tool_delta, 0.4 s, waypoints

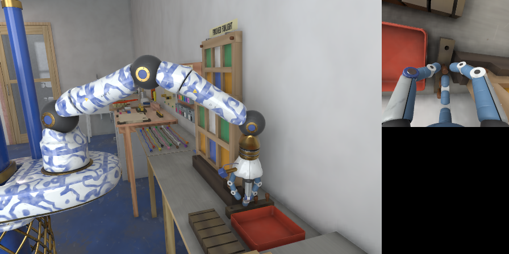R 151 409 752, -5 99 15, 6 -15 99, 23, tips 0 -19 146, 17 9 146, -17 9 147. Base. Camera 1263, -1 22 97, 100 4 0

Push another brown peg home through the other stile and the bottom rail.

R500500500500500500489t500507500i495497500m507497500 B500500500
